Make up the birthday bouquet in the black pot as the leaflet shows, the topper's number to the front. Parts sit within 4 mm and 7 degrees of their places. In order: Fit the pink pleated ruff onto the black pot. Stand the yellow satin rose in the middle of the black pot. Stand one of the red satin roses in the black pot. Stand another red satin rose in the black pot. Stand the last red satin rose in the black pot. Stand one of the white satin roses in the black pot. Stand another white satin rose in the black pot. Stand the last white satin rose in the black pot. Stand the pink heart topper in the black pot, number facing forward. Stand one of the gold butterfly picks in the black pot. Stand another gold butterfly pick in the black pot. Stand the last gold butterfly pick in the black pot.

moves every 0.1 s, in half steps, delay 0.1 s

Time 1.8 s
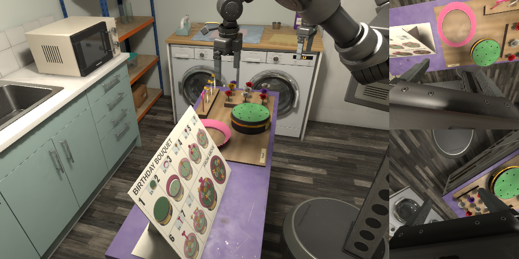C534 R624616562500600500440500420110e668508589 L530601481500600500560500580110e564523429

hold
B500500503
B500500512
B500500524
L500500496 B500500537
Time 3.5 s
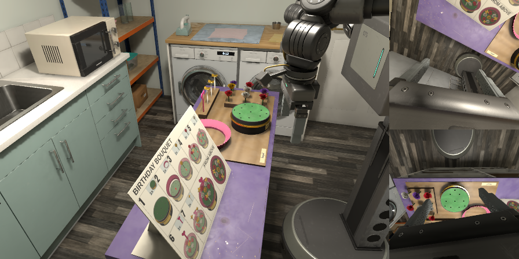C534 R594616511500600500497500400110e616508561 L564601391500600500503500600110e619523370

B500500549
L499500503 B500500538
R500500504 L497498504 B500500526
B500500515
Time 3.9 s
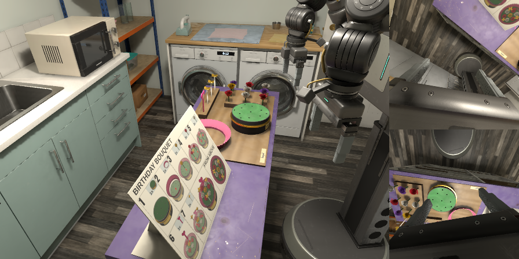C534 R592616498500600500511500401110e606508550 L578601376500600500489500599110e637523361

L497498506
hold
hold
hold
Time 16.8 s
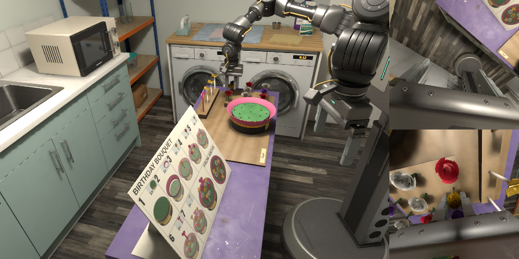C534 R545665581503599510403500526027e586566605 L580601375500600500488500599110e640523360

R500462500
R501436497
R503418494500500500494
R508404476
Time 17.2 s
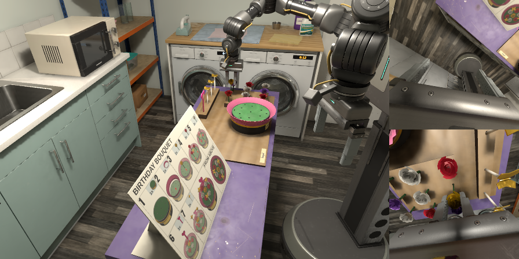C534 R544656581503599510403500526028e587563606 L580601375500600500488500599110e640523360

R513406452500500500490
R521426424e496436459
R526452403e486444444
R532476388e475464436
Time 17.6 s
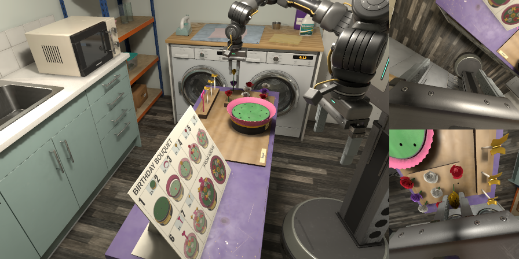C534 R547641571502599510403500526023e589552604 L580601375500600500488500599110e640523360

R532488384e470482434
R532496384
R532498384
R533498383e471488418
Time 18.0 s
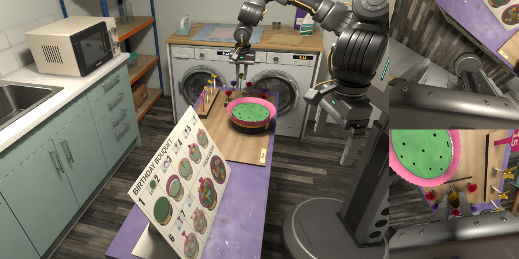C534 R553638549502599510403500526023e584547591 L580601374500600500488500599110e640523360

R532496381e477474406
R530500389e482476406
R528510402
R518522439
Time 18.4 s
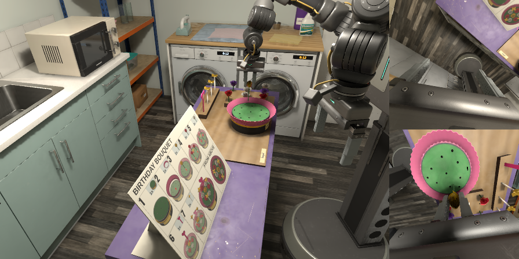C534 R560638527502599510403500526023e580543574 L580601374500600500488500599110e640523360

R508528476
R499520498
hold
hold
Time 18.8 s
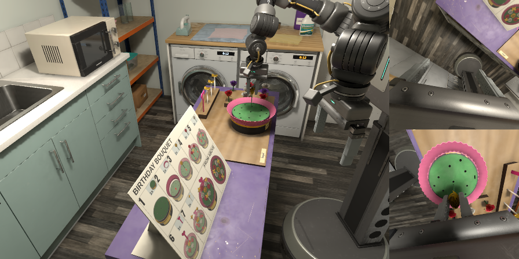C534 R561642522503599510403500526023e577545567 L580601375500600500488500599110e640523360

hold
hold
R500500500
R501502502
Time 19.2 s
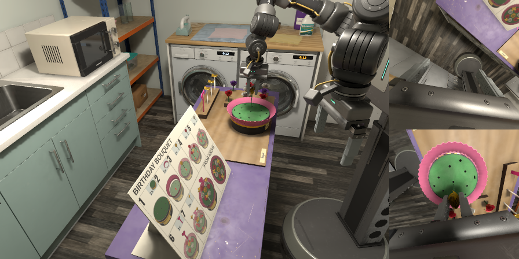C534 R561642522503599510403500526023e577546567 L580601374500600500488500599110e640523360

R500510500
R502520499
R501530497
R502534499
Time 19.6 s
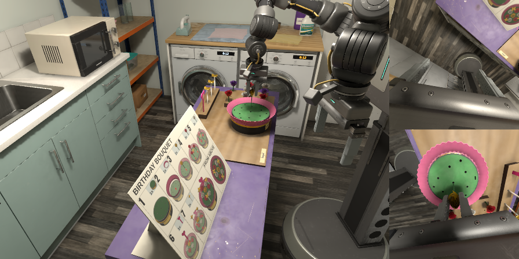C534 R561645522503599510403500526023e576547567 L580601375500600500488500599110e640523360

R500542500
R501548502
R501552502
R500546500
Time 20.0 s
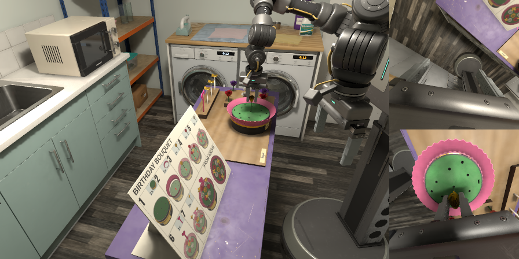C534 R561653522503599510403500526023e574552566 L580601375500600500488500599110e640523360

R500528500
hold
hold
hold
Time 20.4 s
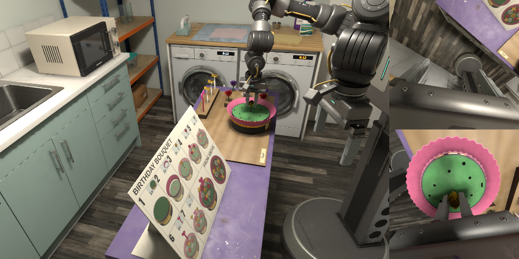C534 R561658521503599510403500526023e573557565 L580601374500600500488500599110e640523360

hold
R500500500502500499521
hold
hold
hold
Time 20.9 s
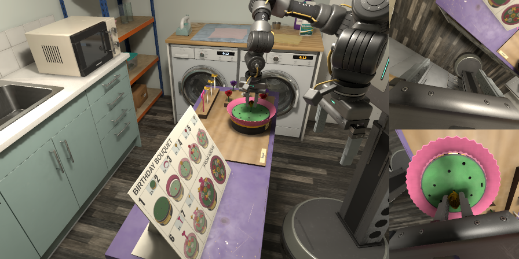C534 R561658521503599510403500526031e573557565 L580601374500600500488500599110e640523360

hold
hold
R500492500
R500476500
R507462512498500501507
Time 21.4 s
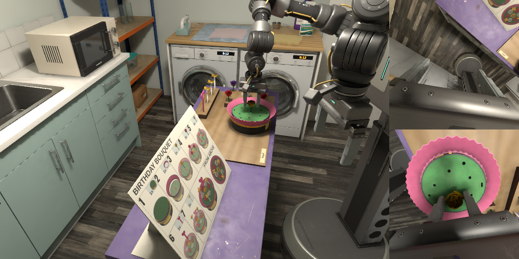C534 R561657521503599511403500526044e573557565 L580601375500600500488500599110e640523360

R521460532
R535472558e523472560
R548492579e525484573
R554508594
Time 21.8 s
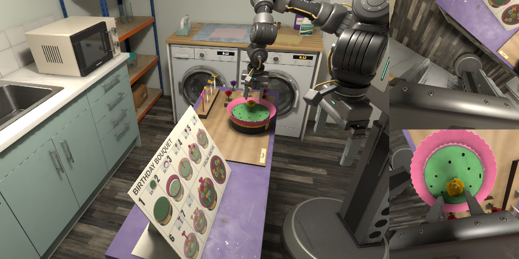C534 R564651527502599510403500526051e575551572 L580601374500600500488500599110e640523360

R557518596
R557518595
R557516592
R548520579
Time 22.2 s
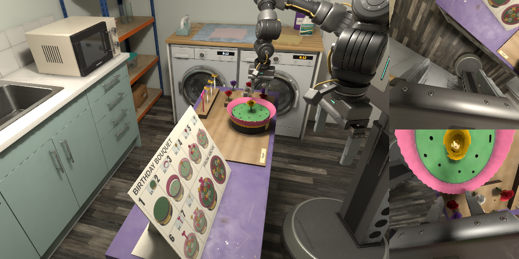C534 R575653544502600509403500526051e581552589 L580601375500600500488500599110e640523360

R531526551
R516528526
hold
hold
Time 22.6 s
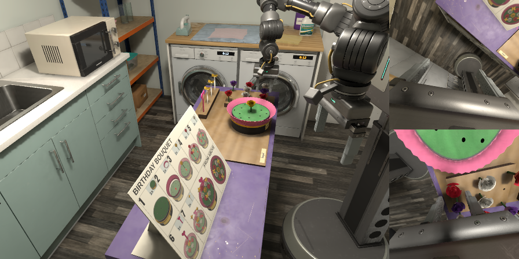C534 R582658556502600509403500526051e585557600 L580601375500600500488500599110e640523360

hold
hold
R500518500e493506490
R500536500e487522489
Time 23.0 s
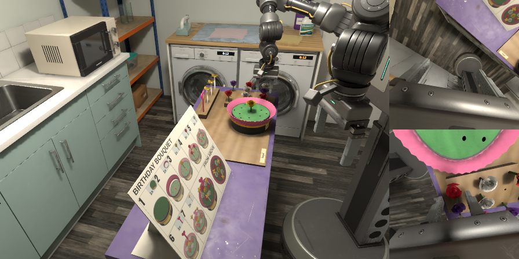C534 R582658556503599510403500526051e585557600 L580601374500600500488500599110e640523360

R499550498e484544490
R498546496e488556502
R499532498500502500500e492542502
Re497520504
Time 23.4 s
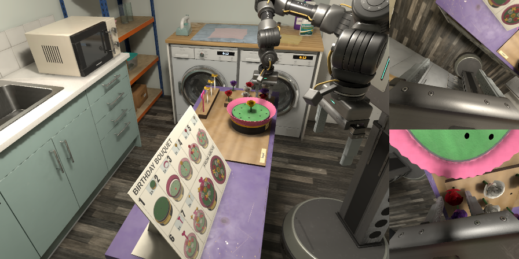C534 R581666555503599510403500526051e583564599 L580601374500600500488500599110e640523360

hold
R501498502500500500470
R500500500
R500500500
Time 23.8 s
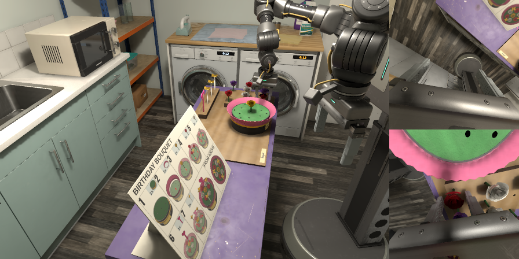C534 R582668556503599510404500526051e582566600 L580601375500600500488500599110e640523360

hold
hold
hold
R500496500
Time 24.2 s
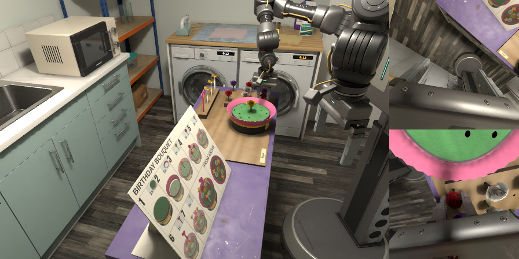C534 R582668556503599510404500526031e582566600 L580601375500600500488500599110e640523360

R500480500
R500460500
R500434500
R498416496
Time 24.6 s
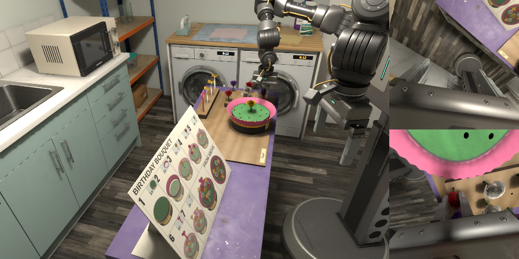C534 R581664556503599510404500526024e583564600 L580601375500600500488500599110e640523360

R486402482
R472404465e511424474
R450424440
R436454421
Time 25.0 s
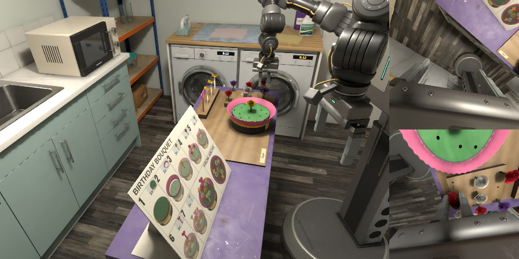C534 R579647553503599510404500526023e587552599 L580601375500600500488500599110e640523360

R431482412
R434502417
R456518446
R482526478
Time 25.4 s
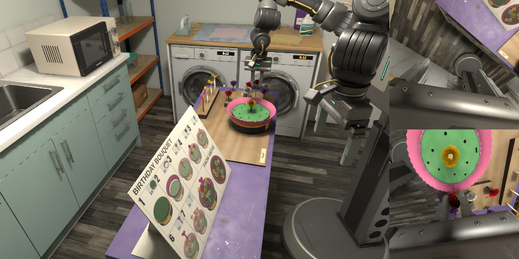C534 R567641537503599510404500527023e581547584 L580601374500600500488500599110e640523360

R497520499
R502510504
hold
hold
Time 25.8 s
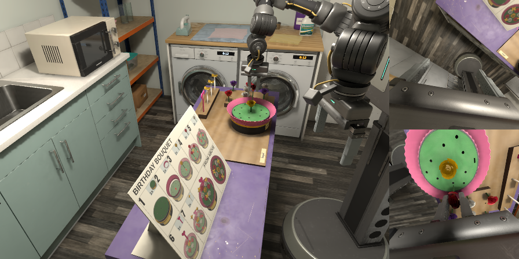C534 R565645534503599510404500526023e578550580 L580601375500600500488500599110e640523360

hold
hold
R503510501
R503520501
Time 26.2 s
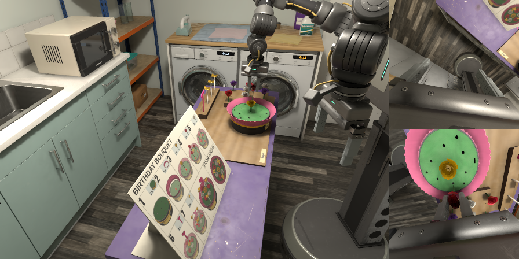C534 R565645534503599510404500526023e578550580 L580601374500600500488500599110e640523360

R503530501
R500534500
R500544500
R500550500
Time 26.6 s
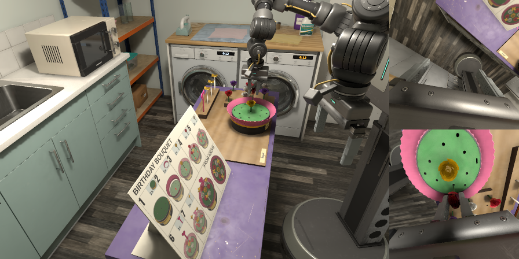C534 R565650534503599510404500526023e577553580 L580601375500600500488500599110e640523360

R501550502e489530492
R500544500
R500528500
hold
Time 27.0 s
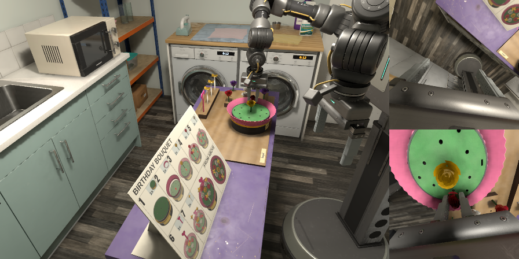C534 R565659535503599510404500526023e575559578 L580601375500600500488500599110e640523360

hold
hold
R501500502500500500521
hold
hold
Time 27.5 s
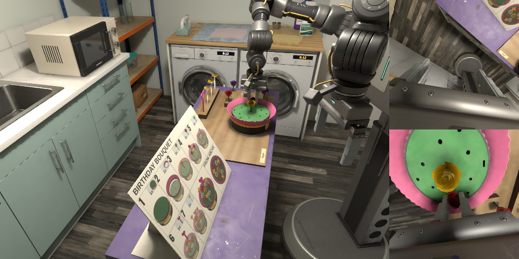C534 R565661534503599510404500526023e574560578 L580601375500600500488500599110e640523360

hold
hold
hold
R500490500
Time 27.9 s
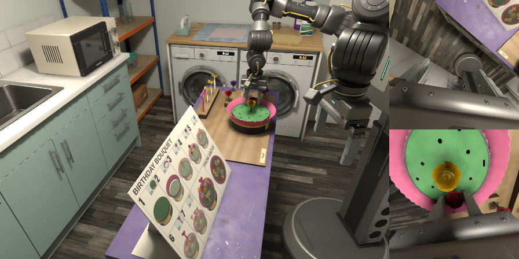C534 R565661534503599510404500526044e574560578 L580601375500600500488500599110e640523360

R500472500
R496446505500500500507
R487422518
R470426541
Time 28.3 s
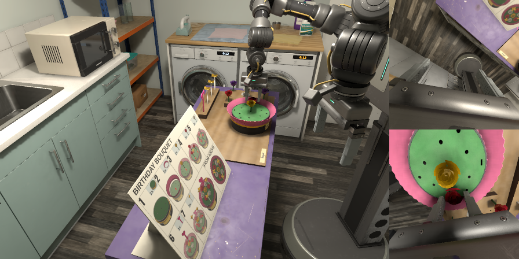C534 R565656535503599510404500526050e576557579 L580601375500600500488500599110e640523360

R450462569
R436502588e518502547
R430526598
R427534597
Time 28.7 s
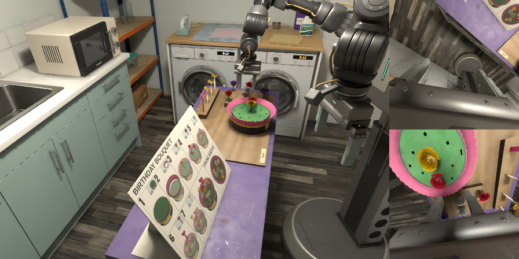C534 R557647546503599510404500526051e580552587 L580601374500600500488500599110e640523360

R429536594
R442538578
R461540554
R479534529
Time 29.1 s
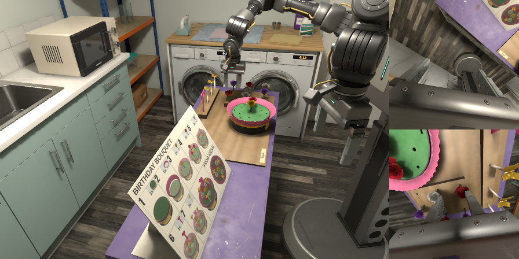C534 R543654563504599510404501527051e581557593 L580601375500600500488500599110e640523360

R491518509
R498506501
hold
hold
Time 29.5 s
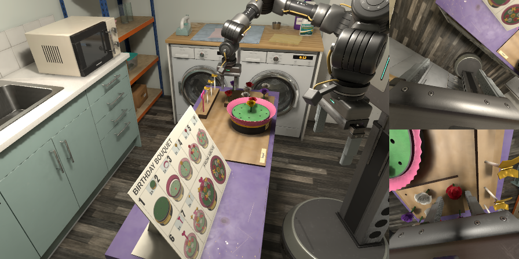C534 R540658567503599510404500526051e580561594 L580601375500600500488500599110e640523360

R500518500
R499536503e494538505
R499550503e494542505
R501548502e495536503
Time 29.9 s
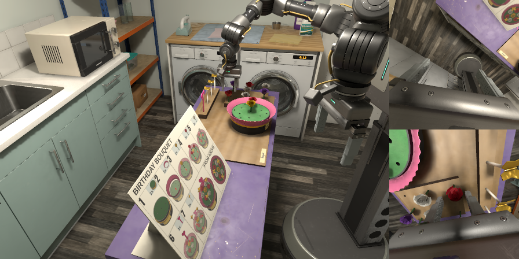C534 R540661567503599510404500526051e580563594 L580601374500600500488500599110e640523360

R500530500e496522500
R500512500e499510503
hold
R500500500500500500470
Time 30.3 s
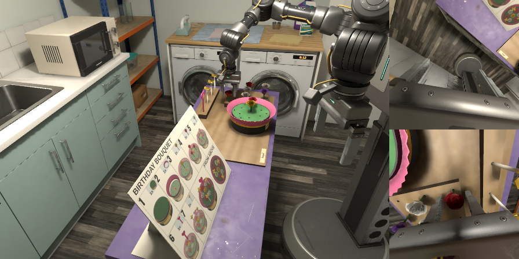C534 R540668567503599510404500526051e579569594 L580601375500600500488500599110e640523360

hold
R500500500
hold
hold
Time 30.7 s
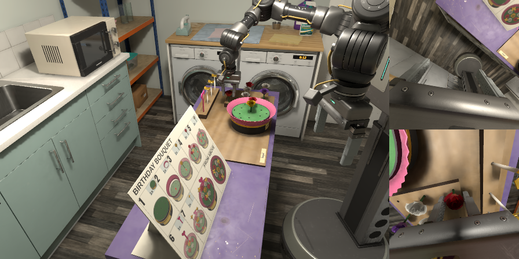C534 R540668567503599510404500527039e579569594 L580601375500600500488500599110e640523360

hold
R501496502
R501482502
R502460499
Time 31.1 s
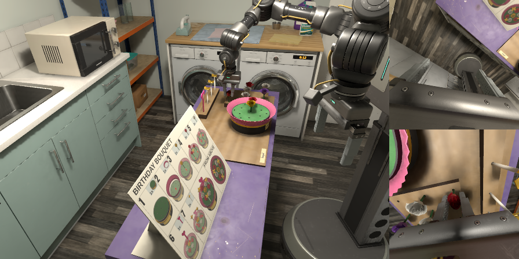C534 R540668567503599510404500526025e579568594 L580601375500600500488500599110e640523360

R503436494500498500500
R508422485500496500496
R523424458500492500500
R538432430500490500500
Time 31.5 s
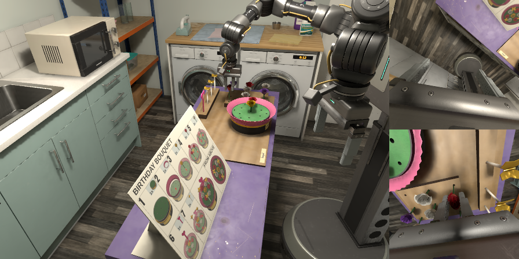C534 R541657566503599510403500525024e581562595 L580601375500600500488500599110e640523360

R548438411500486500500e499448464
R548440407500482500500e499436451
R550442406499476498500e501434445
R552442405499470498500e501440441
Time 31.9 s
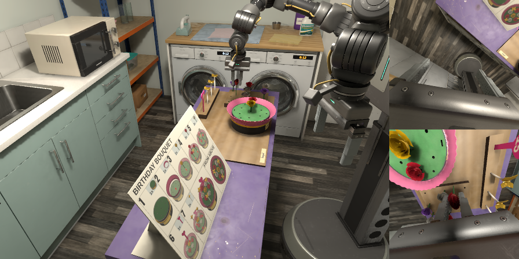C534 R549645551501599510401499517023e581552590 L580601375500600500488500599110e640523360

R552442405499468498500
R550442406500468500500
R550444406500468500500e508442430
R552452405499470498500e514438420
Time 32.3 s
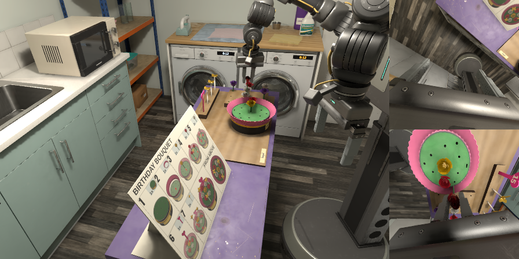C534 R559634533499599511400499497023e582541578 L580601375500600500488500599110e640523360

R551484408499476498500
R547524417499480498500
R529568444499484498500
R511590474500490500500
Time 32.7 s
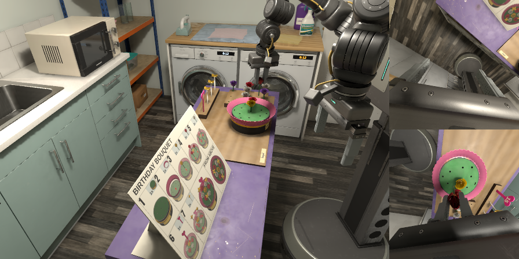C534 R569630516497599510402500480023e582534564 L580601374500600500488500599110e640523360

R502580495500494500500e467562484
R500552500
R503524501
hold
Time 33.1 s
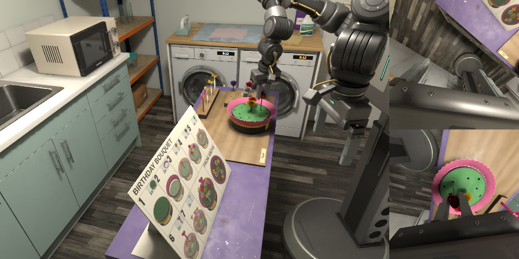C534 R570644513497599511403500474023e576545559 L579601375500600500488500599110e640523360

hold
hold
hold
R498500501
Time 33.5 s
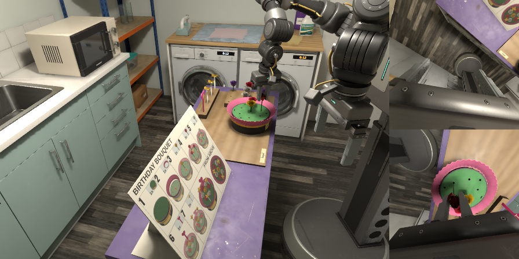C534 R570645512497599510403500474023e576546559 L580601374500600500488500599110e640523360

R500502500
R500510500
R501520497
R499528498
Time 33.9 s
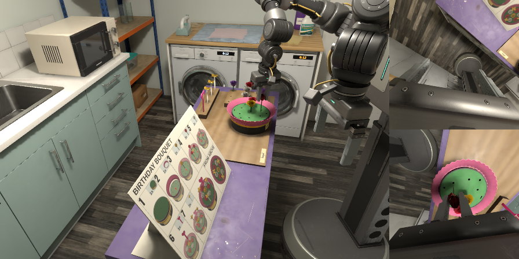C534 R570646513497599510403500474023e576546558 L580601375500600500488500599110e640523360

R499534498
R500542500
R501550502
R501550502
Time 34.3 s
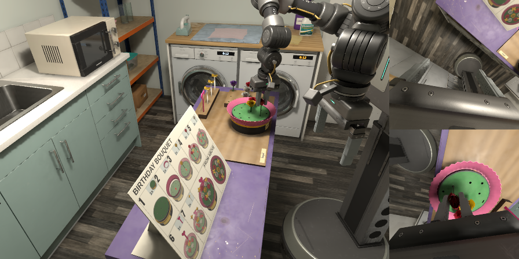C534 R570652512497599510403500474023e574551557 L580601375500600500488500599110e640523360

R501544502
R500528500
hold
hold
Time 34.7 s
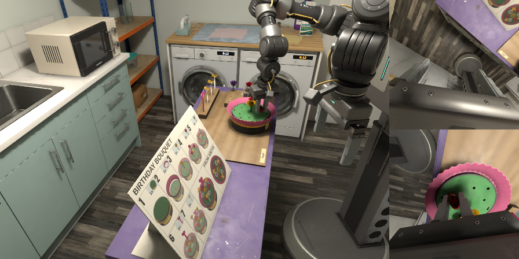C534 R570661512497599510403500474023e571558556 L580601375500600500488500599110e640523360

hold
R500500500500500500521
hold
hold
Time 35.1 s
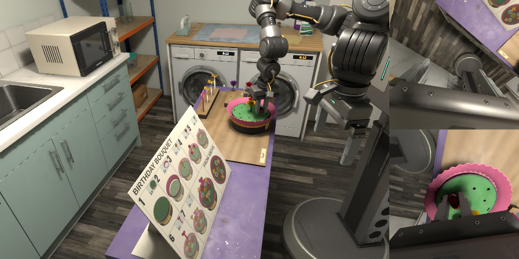C534 R570661512497599510403500474023e571558556 L580601375500600500488500599110e640523360

hold
hold
hold
R501490502
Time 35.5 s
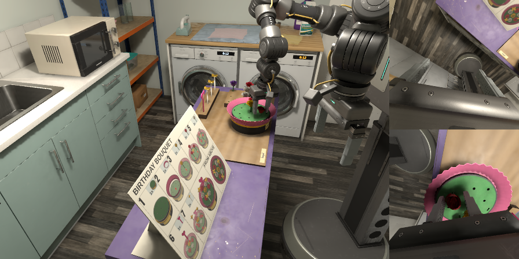C534 R570661512497599510403500474044e571558556 L580601375500600500488500599110e640523360

R501474502
R501448502500502500507
R500422504500504500500e522438516
R500418525500506500500
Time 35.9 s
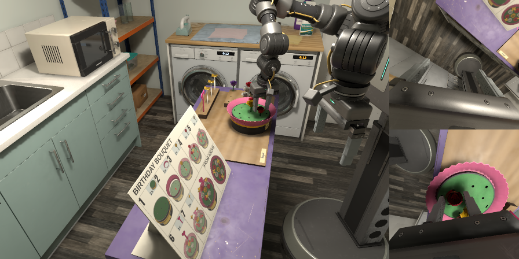C534 R570656512497599510403500475044e572554557 L580601375500600500488500599110e640523360

R500442561500510500500
R500476595500514500500
R499502614499518498500
R498514616499522498500
